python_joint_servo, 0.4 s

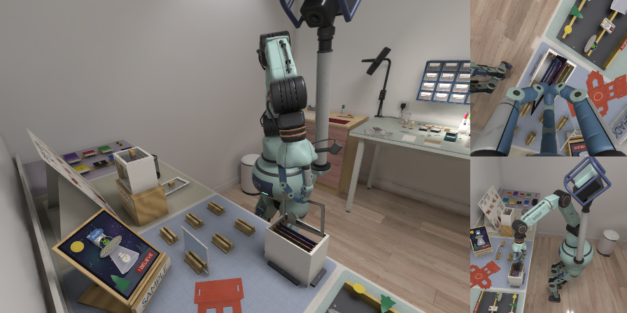R joints -49 21 87 5 58 37, 337 442 204, -4 23 -97, 99 15 0, 0, tips 0 -9 147, 5 4 146, -6 4 146. Torso joints 277. Base. Camera 758 742 534, -54 -74 -40, -80 60 -3
arm.servo_j([-0.848, 0.372, 1.513, 0.094, 1.019, 0.644])
arm.gripper.move(0.000)
arm.move_thumb(0.000, -0.009, 0.147)
arm.move_index(0.005, 0.004, 0.146)
arm.move_middle(-0.006, 0.004, 0.146)
torso.move(0.277)
base.move(0.000, 0.000, 0.000)

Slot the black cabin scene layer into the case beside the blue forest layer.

arm.servo_j([-0.842, 0.375, 1.523, 0.088, 1.016, 0.643])
arm.move_thumb(0.000, 0.003, 0.140)
arm.move_index(-0.008, -0.005, 0.137)
arm.move_middle(0.006, -0.003, 0.138)
